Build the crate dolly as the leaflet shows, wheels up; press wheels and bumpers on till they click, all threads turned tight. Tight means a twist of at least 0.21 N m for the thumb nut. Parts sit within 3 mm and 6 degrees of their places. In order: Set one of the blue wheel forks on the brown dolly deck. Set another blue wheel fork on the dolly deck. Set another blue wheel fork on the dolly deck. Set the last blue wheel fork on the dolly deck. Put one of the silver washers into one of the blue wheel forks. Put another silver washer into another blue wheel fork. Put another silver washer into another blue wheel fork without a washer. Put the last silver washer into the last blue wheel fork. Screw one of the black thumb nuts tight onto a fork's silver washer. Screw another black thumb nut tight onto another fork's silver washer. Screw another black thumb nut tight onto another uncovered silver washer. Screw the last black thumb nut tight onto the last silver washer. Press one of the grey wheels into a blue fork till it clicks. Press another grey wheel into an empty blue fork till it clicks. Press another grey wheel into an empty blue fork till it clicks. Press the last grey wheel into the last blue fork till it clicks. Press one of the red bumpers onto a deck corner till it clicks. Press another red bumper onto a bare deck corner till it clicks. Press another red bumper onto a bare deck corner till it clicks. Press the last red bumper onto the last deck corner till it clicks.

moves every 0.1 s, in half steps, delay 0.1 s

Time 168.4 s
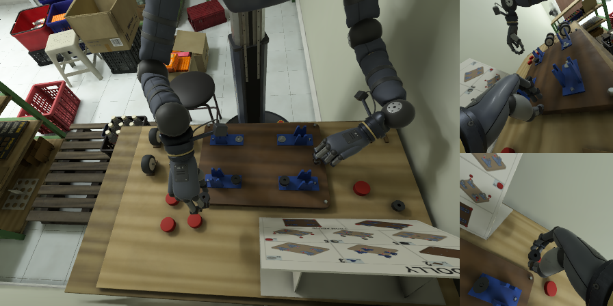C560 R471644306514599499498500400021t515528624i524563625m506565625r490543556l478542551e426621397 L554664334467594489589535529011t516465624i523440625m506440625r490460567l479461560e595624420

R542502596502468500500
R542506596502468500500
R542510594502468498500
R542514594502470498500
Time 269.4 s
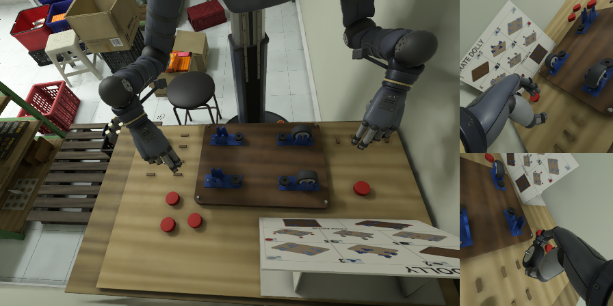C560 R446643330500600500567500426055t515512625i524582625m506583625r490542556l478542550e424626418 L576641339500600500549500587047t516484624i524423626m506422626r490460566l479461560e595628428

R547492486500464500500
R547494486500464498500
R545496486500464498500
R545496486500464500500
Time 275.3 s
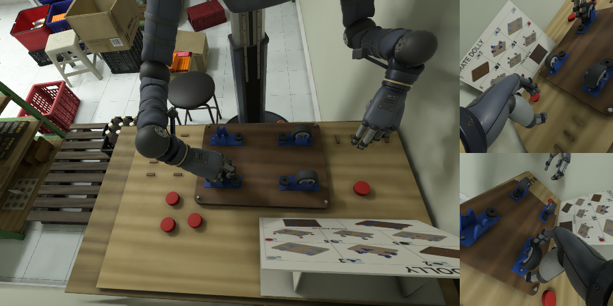C560 R473650322500600502600500494081t515499624i524595626m506595625r490540559l478540553e429621393 L576641339500600500549500587047t516484624i524423626m506422626r490460566l479461560e595628428

R465468564500532500500t500502501m500497500r500499503l500499504
R457478572500536500500t500502500r500500502l501499504
R455484570500538500500i500499500r500500502
R455490564500538502500t500501500r500500502
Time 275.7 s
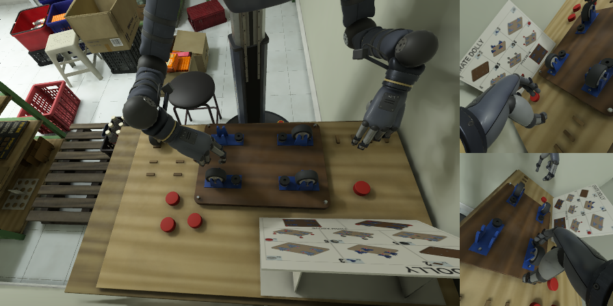C560 R465643335501600501596500471080t515499624i524594626m506594625r490540563l479539558e423624412 L576640339500600500549500587047t516484624i524423626m506422626r490460566l479461560e595628428

R455494560500538502500r500500502l500500501e494510590
R454496554500538500500
R456498552500536500500
R456498550500536500500
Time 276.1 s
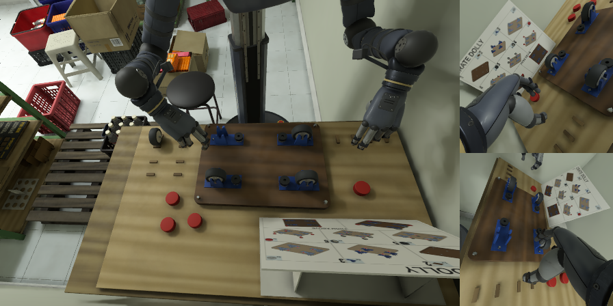C560 R454642349501600500581500441079t515500625i524594626m506594625r490540565l479539560e422626432 L576641339500600500549500587047t516484624i524423626m506422626r490460566l479461560e595628428

R454500544500538500500r500500501
R454502540502538502500
R454502536502536502500e529500561
R453502532500536500500
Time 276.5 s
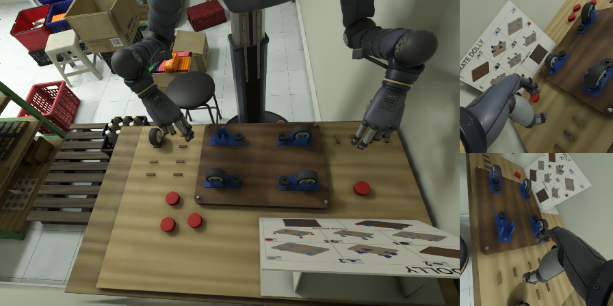C560 R443642358501600501561500421079t515500625i524594626m506594625r490540566l479539560e427626447 L576640339500600500549500587047t516484624i524423626m506422626r490460566l479461560e595628428

R453504528500538500500
R453506526500538502500
R453508522500536502500e516492543
R453510516500536502500e494480544
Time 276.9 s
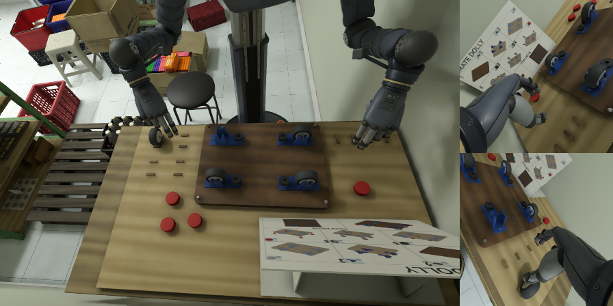C560 R433643364501600500535500406079t515500625i524594626m506594625r490540566l479539560e433625458 L576641339500600500549500587047t516484624i524423626m506422626r490460566l479461560e595628428

R453512514500538500500e486474543
R452514510500538500500e493480534
R452520506500536502500e493482528
R458532502500534502500e487478527
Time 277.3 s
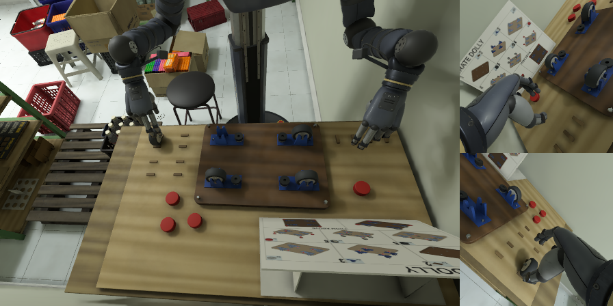C560 R422646366500600500507500400079t515500625i524594626m506594625r490540566l479539560e430620465 L576640339500600500549500587047t516484624i524423626m506422626r490460566l479461560e595628428

R466538499498528500500e497488518
R480526499498516500500
hold
R500500500
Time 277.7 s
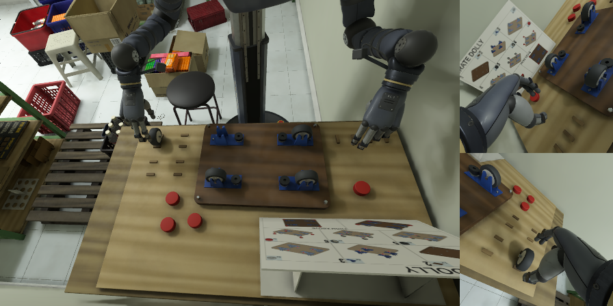C560 R417652366500600499494499400079t515500625i524594626m506594625r490540566l479539560e430618468 L576640339500600500549500587047t516484624i524423626m506422626r490460566l479461560e595628428

hold
hold
hold
R500518500502500500500
R500534500e490492504
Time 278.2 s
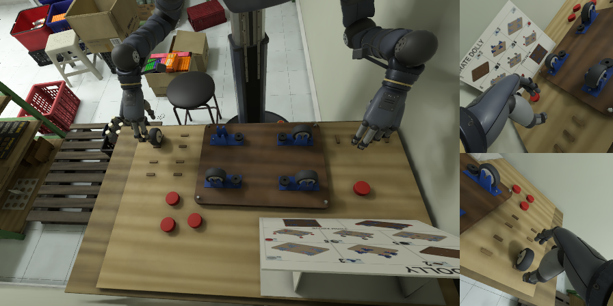C560 R417653366500600500494500400079t515500625i524594626m506594625r490540566l479539560e431619468 L576640339500600500549500587047t516484624i524423626m506422626r490460566l479461560e595628428

R500540500e480484509
R500538500
R500530500
R500518500
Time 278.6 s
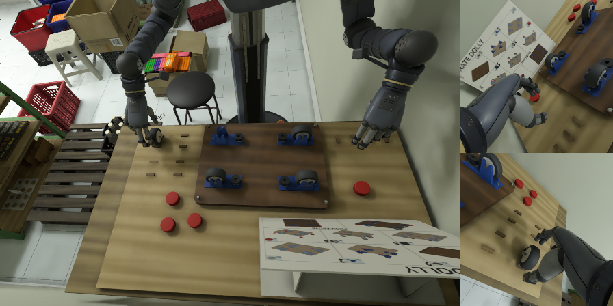C560 R417661366500600500494500400079t515500625i524594626m506594625r490540566l479539560e429617469 L576640339500600500549500587047t516484624i524423626m506422626r490460566l479461560e595628428

R500510500
R500506500
R500504500
hold
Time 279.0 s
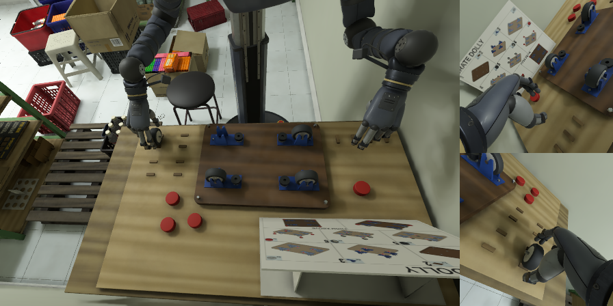C560 R417663366500600500494500400079t515500625i524594626m506594625r490540566l479539560e430617469 L576640339500600500549500587047t516484624i524423626m506422626r490460566l479461560e595628428

hold
hold
Rt500504500i500496500m500495500
hold
Rt500504500i500496500m500495500
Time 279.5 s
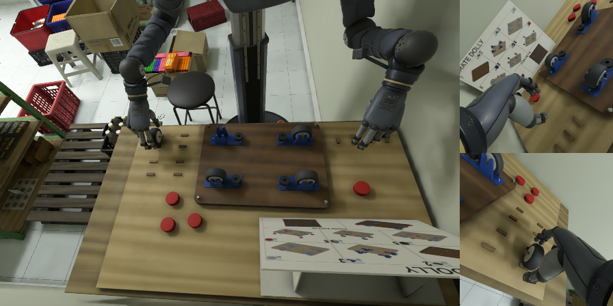C560 R417663366500600500494500400073t515503625i524591626m506590625r490540566l479539560e430617469 L576640339500600500549500587047t516484624i524423626m506422626r490460566l479461560e595628428

Rt500504500i500496500m500495500
Rt500504500i500496500m500495500
Rt500504500i500496500m500495500
Rt500504500i500496500m500495500
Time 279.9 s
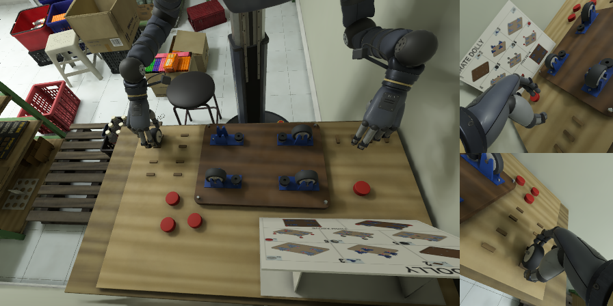C560 R417663366500600500494500400063t515507625i524586626m506584625r490540566l479539560e430617469 L576640339500600500549500587047t516484624i524423626m506422626r490460566l479461560e595628428

Rt500504500i500496500m500495500
Rt500499500i500495500m500500499
Ri500495500m500501500
Rt501522498i499491499m500489498r500501498l500501499
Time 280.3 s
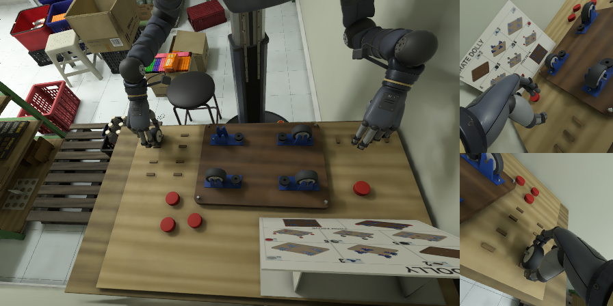C560 R417663366500600500494500400061t515507625i524582626m506583625r490540566l479539560e430617469 L576641339500600500549500587047t516484624i524423626m506422626r490460566l479461560e595628428

Rt503546489i498480497m499478495r500500497l501500497
Rt506560477i498471493m499471490r500500497l501500497
Rt506558477r500500497l501500497
Rt506559475i498468492m499468489r500500497l500500497
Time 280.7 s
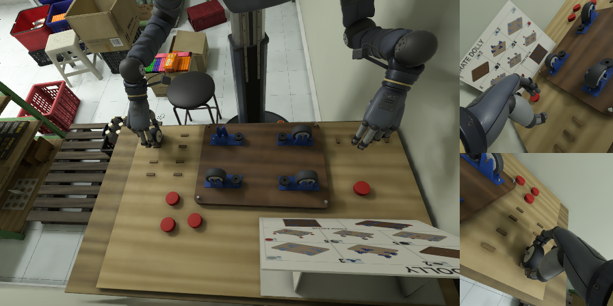C560 R417663366500600500494500400056t515511625i524582625m506582625r490540562l479539556e430617469 L576640339500600500549500587047t516484624i524423626m506422626r490460566l479461560e595628428

Rm499468489r500500497
Rr500500497l500500498
Rr500500497l500501498
hold
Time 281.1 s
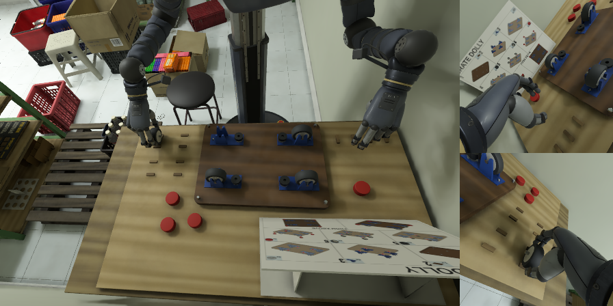C560 R417663366500600500494500400055t515511625i524582625m506582625r491540559l479539553e430617469 L576640339500600500549500587047t516484624i524423626m506422626r490460566l479461560e595628428

R502484500500498500500
R506458500500496500500r499501499l500501499
R516442499500488502500
R532442497500474502500
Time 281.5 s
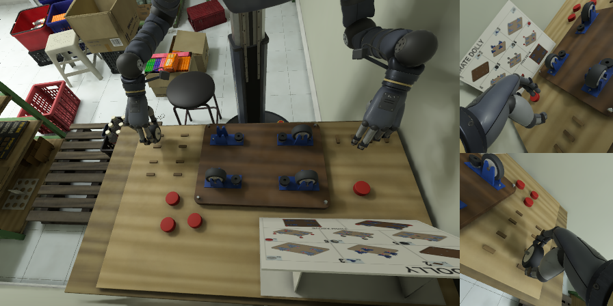C560 R420654366499600500501500400055t515511625i524582625m506582625r490541557l478541552e426615469 L576641339500600500549500587047t516484624i524423626m506422626r490460566l479461560e595628428

R546452496500466500500r500501499l500501499
R550466494500464498500
R548476494502464498500
R548480494502464500500r500502499
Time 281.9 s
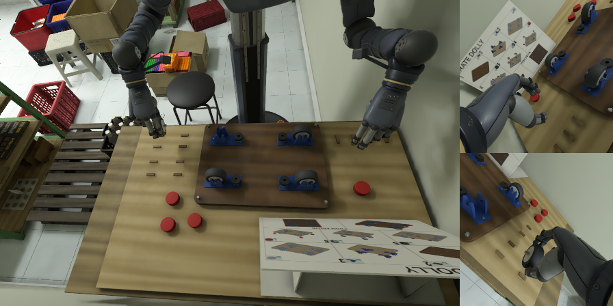C560 R430647365499600501528501404055t515511625i524582625m506582625r490542557l478542551e417611466 L576640339500600500549500587047t516484624i524423626m506422626r490460566l479461560e595628428

R548484496500464500500
R548486496498464500500
R548488496500464500500
R550490494500464498500
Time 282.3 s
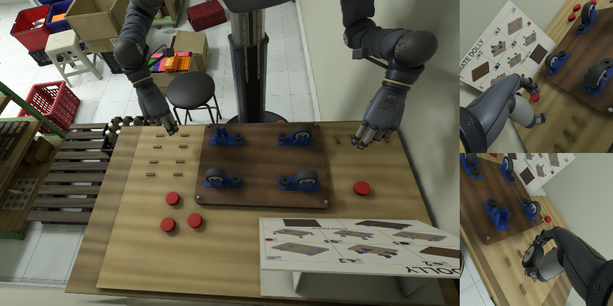C560 R441644364499600500554501416055t515511625i524582625m506582625r490543556l478542551e409608460 L576640339500600500549500587047t516484624i524423626m506422626r490460566l479461560e595628428

R550492492500464498500
R548492494500464500500
R548494496500464500500e480500453
R548494496500464498500
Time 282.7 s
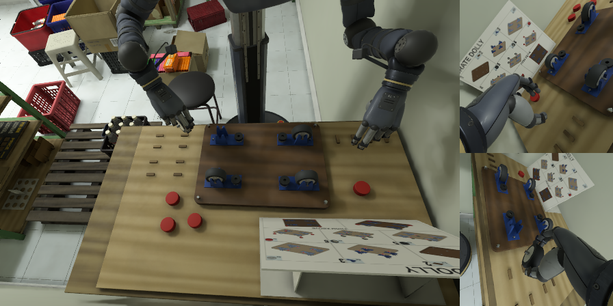C560 R451643363499600500573501431055t515511625i524582625m506582625r490543556l478542551e403607450 L576641339500600500549500587047t516484624i524423626m506422626r490460566l479461560e595628428

R548494494500464498500
R548496494500464500500
R550498494500464500500
R550498494500466498500
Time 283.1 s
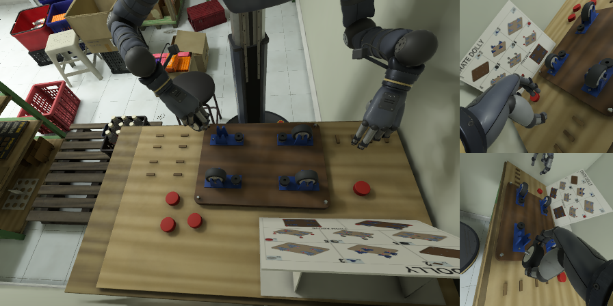C560 R462642362499600500589501454055t515511625i524582625m506582625r490543556l478542551e399606437 L576640339500600500549500587047t516484624i524423626m506422626r490460566l479461560e595628428

R548498494500466498500
R548500496500464500500
R548502496500464500500
R546506496500464500500
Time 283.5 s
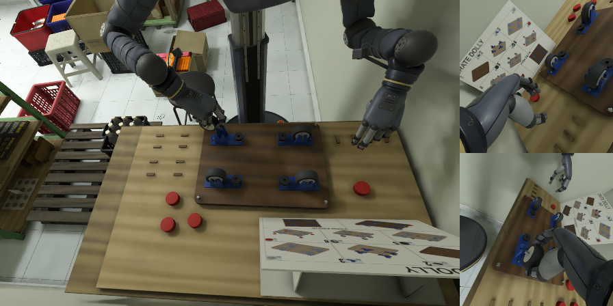C560 R473642360499600500599501483055t515511625i524582625m506582625r490543556l478542551e399607422 L576640339500600500549500587047t516484624i524423626m506422626r490460566l479461560e595628428

R536506496500474500500
R518502497500488498500
hold
hold
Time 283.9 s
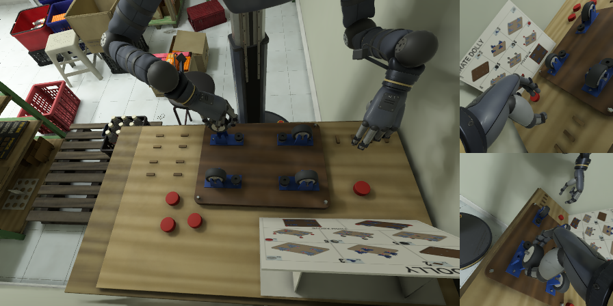C560 R477643360499600500600501492055t515511625i524582625m506582625r490543556l478542551e401608416 L576641339500600500549500587047t516484624i524423626m506422626r490460566l479461560e595628428

hold
R500500500500502500500
R500502500500504500500
R500506500
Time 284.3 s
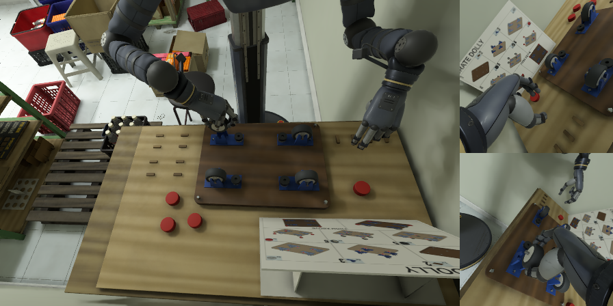C560 R477644360500600500600500490055t515511625i524582625m506582625r490543556l478542551e401608417 L576641339500600500549500587047t516484624i524423626m506422626r490460566l479461560e595628428

R500508502
R500510502
R500512500
R500512500
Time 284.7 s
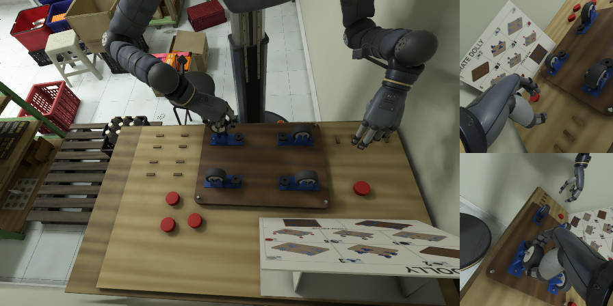C560 R477646360500600500600500490055t515511625i524582625m506582625r490543556l478542551e401609418 L576640339500600500549500587047t516484624i524423626m506422626r490460566l479461560e595628428

R500510500
R500510500
R500508500
hold
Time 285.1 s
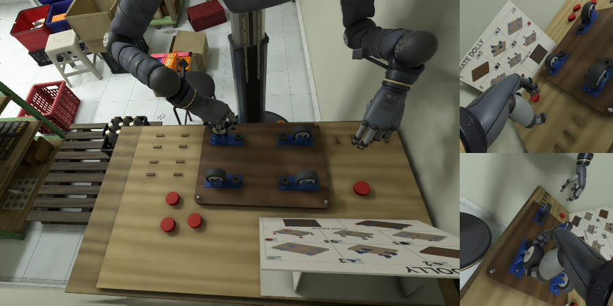C560 R477648360500600500600500490055t515511625i524582625m506582625r490543556l478542551e402609419 L576640339500600500549500587047t516484624i524423626m506422626r490460566l479461560e595628428

hold
R500498502498500500500
hold
hold
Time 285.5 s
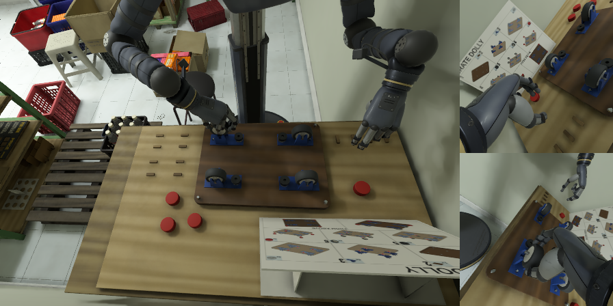C560 R477648360500600499600500490055t515511625i524582625m506582625r490543556l478542551e402609419 L576641339500600500549500587047t516484624i524423626m506422626r490460566l479461560e595628428

R500512500e508508506
R500522500
R500524500
R500522500
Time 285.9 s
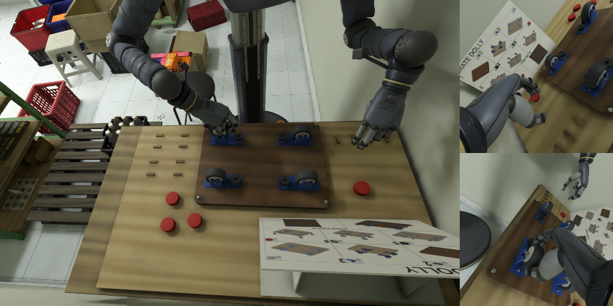C560 R477652360500600499600500490055t515511625i524582625m506582625r490543556l478542551e403611420 L576641339500600500549500587047t516484624i524423626m506422626r490460566l479461560e595628428

R500520500
R500518500
R500518500
R500520502
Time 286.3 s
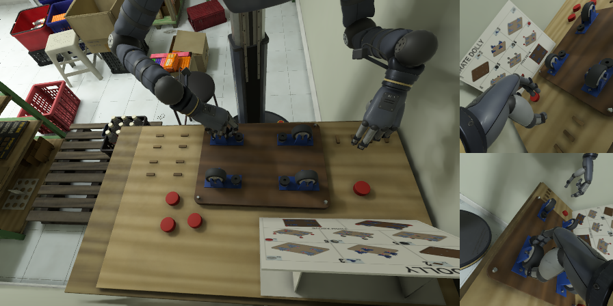C560 R477656360500600499600500490055t515511625i524581625m506581625r490543556l478542551e404612421 L576640339500600500549500587047t516484624i524423626m506422626r490460566l479461560e595628428

R500524502
R500530502
R498538500
R498544500
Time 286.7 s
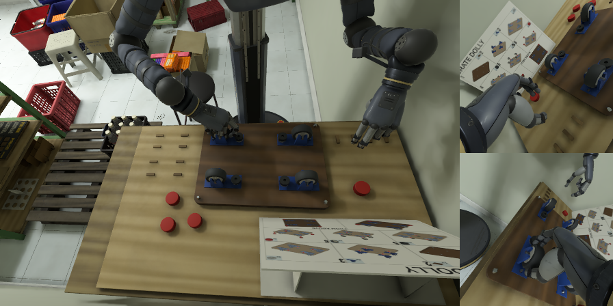C560 R477657360500600498600500490055t515509624i524580625m506580624r490543556l478542551e404612421 L576640339500600500549500587047t516484624i524423626m506422626r490460566l479461560e595628429

R496544500
R494540500504500502500
R494520500i497472493m500473491
R494502500
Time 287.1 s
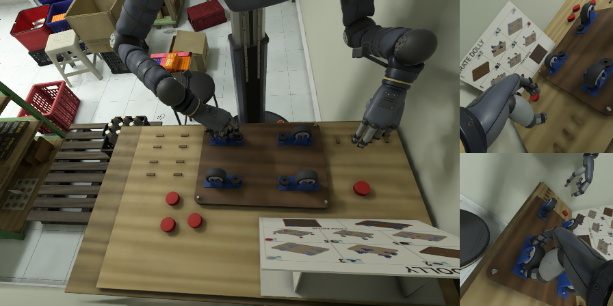C560 R477657360500600498600500490055t515508624i523579624m506579624r490543556l478542551e404612421 L576641339500600500549500587047t516484624i524423626m506422626r490460566l479461560e595628429

R494494500
R496490502
hold
Ri498470493m499470490
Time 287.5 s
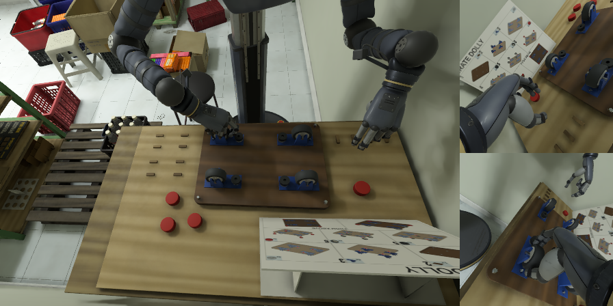C560 R477656360500600499600499490056t515509624i523580625m506580624r490543556l478542551e404612421 L576640339500600500549500587047t516484624i524423626m506422626r490460566l479461560e595628428

R498492500
hold
Rt504548486i498476495m499477493
Rt501517498i499492499m500491498
R498490502t500499500i500501500m500501500
R498492500t500498500i500502500m500502500
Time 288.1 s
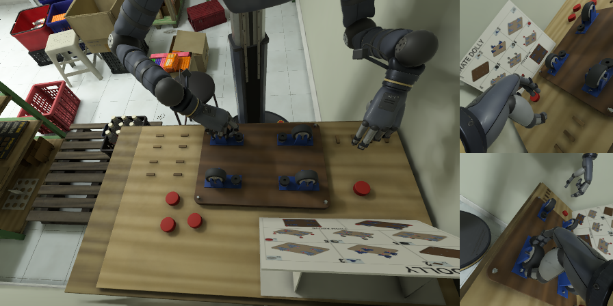C560 R477656360500600499600500490060t515508624i524582625m506582625r490543556l478542551e403611421 L576641339500600500549500587047t516484624i524423626m506422626r490460566l479461560e595628428

Rt500497500i500502500m500502500
R498498502t500496499i500503500m500503500
Rt500491499i500512500m500511500r500498503l501498502
Rt500490500i500515500m500514500r500497504l501497503
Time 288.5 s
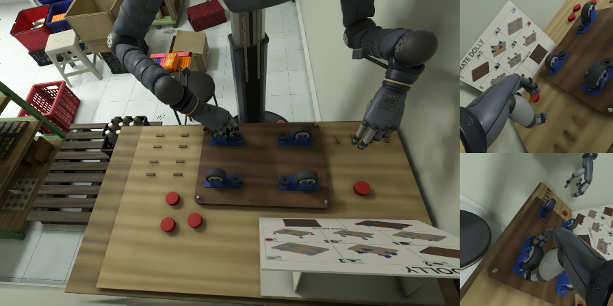C560 R477655360500600499600500490075t515501624i524591626m506590625r490542558l479540552e403611421 L576640339500600500549500587047t516484624i524423626m506422626r490460566l479461560e595628428

Rt500495500i500509500m500509500r500499505l500499504
R500494500t500508501i500494500m500494500r500499508l500499507
R500470500t500514500i500488500m500488500e498498494
R500444496500502500500i500489500m500489500e493492486
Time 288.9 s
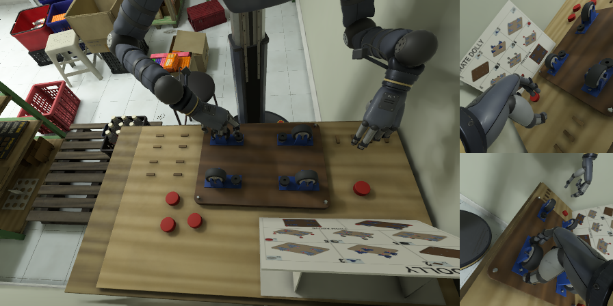C560 R477653360500600499600500490069t515505624i524589626m506589625r490540565l478539559e403611420 L576641339500600500549500587047t516484624i524423626m506422626r490460566l479461560e595628428

R493430476500510500500t500504500i500496500m500495500e493488474
R486432455500518500500t500504500i500498500m500498500
R479454431500528500500t501518499i499491500m500492499r500500498l500501498
R474478413500534500500t500506500i500497500m500497500r500500499l501500500
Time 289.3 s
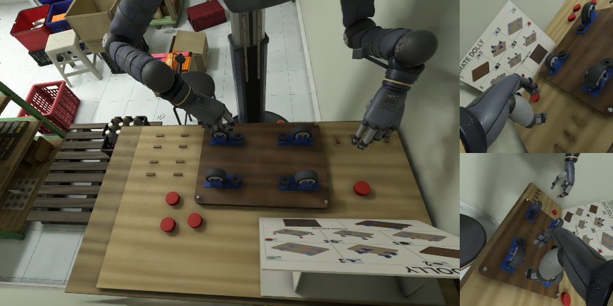C560 R474639351499600499597500477052t515515624i523583626m506582625r490540566l478539559e402609414 L576640339500600500549500587047t516484624i524423626m506422626r490460566l479461560e595628428

R472492405500536500500t500496500i501500500m500501500r499500500
R472498405500536500500i501503500r500500501l500500501
R472504407500538500500
R472508409500538500500
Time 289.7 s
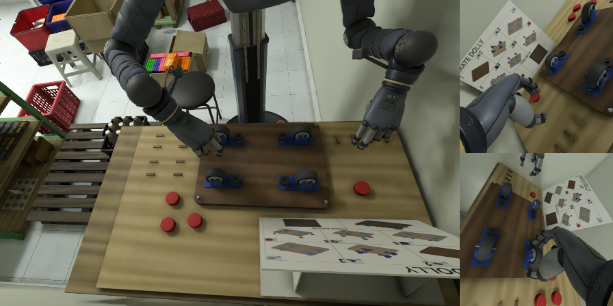C560 R468638330499600500587501451055t515512624i524582626m506582625r490540566l479539560e406610405 L576640339500600500549500587047t516484624i524423626m506422626r490460566l479461560e595628428

R472514409498536500500t500499500
R472522407498536500500e536516464
R472530407498538500500
R472540409498538500500
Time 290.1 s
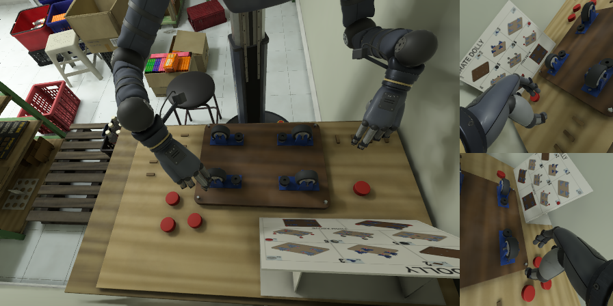C560 R461643309500600500570500428057t515511624i524582626m506583625r490540566l478539560e414613396 L576640339500600500549500587047t516484624i524423626m506422626r490460566l479461560e595628428

R474554417498534500500
R479564429498528500500
R486570453498520502500
R493564474498510502500
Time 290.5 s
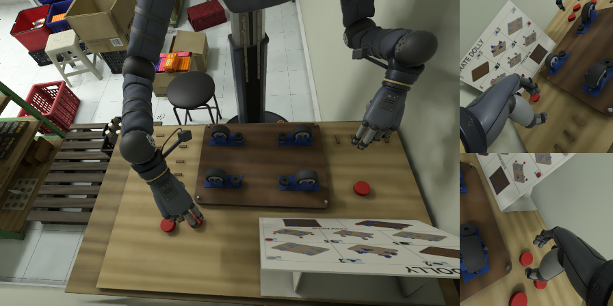C560 R457658293500600500552500415057t515511624i524582626m506583625r490540566l478539560e422615389 L576641339500600500549500587047t516484624i524423626m506422626r490460566l479461560e595628428

R498540490498504500500
hold
hold
hold
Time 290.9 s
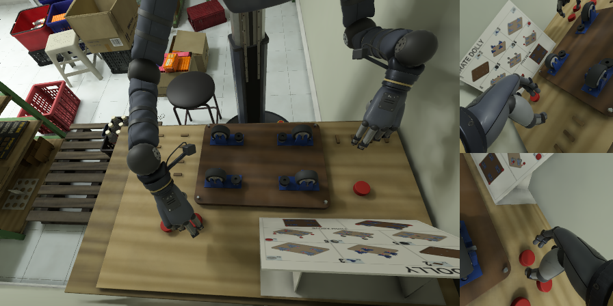C560 R456661292500600500551500414057t515511624i524582626m506583625r490540566l478539560e424616389 L576640339500600500549500587047t516484624i524423626m506422626r490460566l479461560e595628428

R502516502
R502530502500498502500
R502532500
R500524500
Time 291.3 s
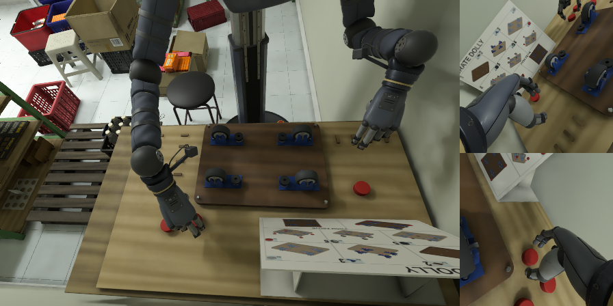C560 R457667292499600500552500415057t515511624i524582626m506583625r490540566l478539560e425617389 L576641339500600500549500587047t516484624i524423626m506422626r490460566l479461560e595628428

R500516500
R500510500
R500504500
hold
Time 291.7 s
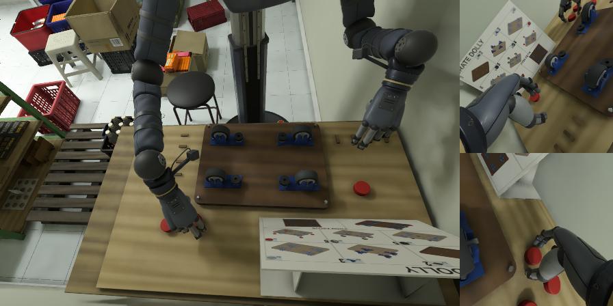C560 R457669292499600500552500415057t515511624i524582626m506583625r490540566l478539560e426617389 L576640339500600500549500587047t516484624i524423626m506422626r490460566l479461560e595628428

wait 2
Rt500505500i500495500m500495500
hold
Rt500505500i500495500m500495500
Rt500504500i500494500m500495500
